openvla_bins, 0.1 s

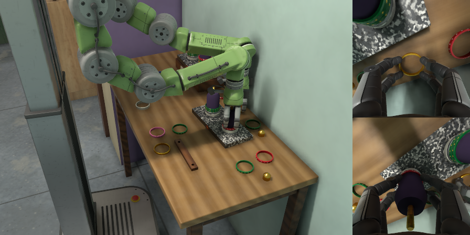R 202 13 1281, 2 82 58, 14 -57 81, 36, tips 19 -25 145, 18 26 146, -18 25 145, -18 -28 146. L 255 -49 1446, 2 82 58, 2 -58 82, 36, tips 19 25 145, 18 -27 146, -18 -25 145, -18 27 146. Base. Camera 1617, -2 -82 -58

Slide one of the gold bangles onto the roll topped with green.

128 128 128 128 128 128 73 128 118 130 128 140 130 128 139 130 128 117 130 128 126 127 128 128 128 43 128 128 128 128 128 128 128 128 128 128 128 128 128 128 128
